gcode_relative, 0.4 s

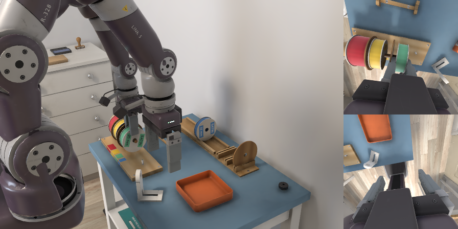R 329 -142 243, 0 0 -100, 0 -100 0, 94. L 398 231 124, 0 0 -100, 1 -100 0, 28. Base. Camera 30 -762 681, 42 80 -44, 87 -49 -5

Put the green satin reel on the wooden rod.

T1 G91 G1 X0.1 Y0.5 Z0.0
T2 G91 G1 X0.1 Y7.1 Z-0.1 A-0.3 B0.0 C-0.1 S42.7
